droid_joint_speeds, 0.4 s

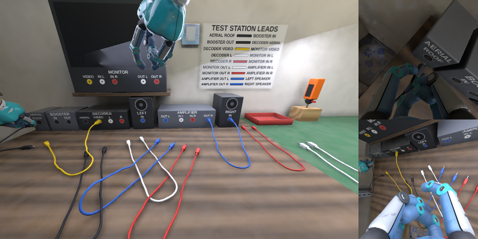R joints 104 34 -76 103 -107 60 56, 478 71 1083, 47 45 -76, -55 -52 -66, 0, tips 0 16 98, 15 0 123, 0 -16 72, -15 0 123. L joints 58 73 -73 59 -100 31 8, 624 621 870, 63 19 -75, 77 -9 63, 0, tips 0 -16 97, 10 0 123, 0 16 72, -10 0 123. Torso joints 427. Base. Head 0 20. Camera 170 0 1060, 94 0 -35, 0 -100 0

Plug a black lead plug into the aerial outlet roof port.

[0.00, 0.00, 0.00, 0.00, 0.00, 0.00, 0.00, 1.00, 0.000, 0.000, 0.000, 0.000, 0.000, 0.000, 0.000, 0.000, 0.000, 0.000, 0.000, 0.000, 0.03, -0.09, 0.02, -0.15, 0.07, 0.02, -0.12, 1.00, 0.000, 0.000, 0.000, 0.000, 0.000, 0.000, 0.000, 0.000, 0.000, 0.000, 0.000, 0.000, 0.000, 0.000, 0.000, 0.000, 0.00, 0.00]
